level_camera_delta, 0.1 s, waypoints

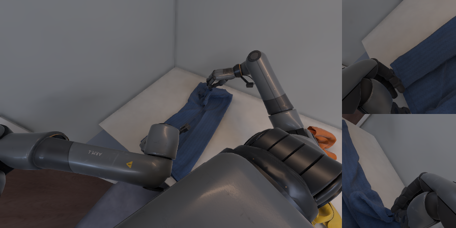R 235 432 543, -24 94 24, -96 -27 11, 0, tips 15 48 120, 24 54 124, 6 57 125, -13 50 121. L -47 467 167, 19 97 -17, 72 -25 -64, 26, tips 17 -25 124, 25 -68 125, 6 -68 124, -15 -69 121. Base. Head -31 52. Camera 1350, 0 78 62, 100 0 0

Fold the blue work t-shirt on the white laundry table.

R471476514499501500501t507525485i498480490m500488494r500501500 L500500500500500500501t500501500i500500500m500500500r500500500 B500500500 E502500
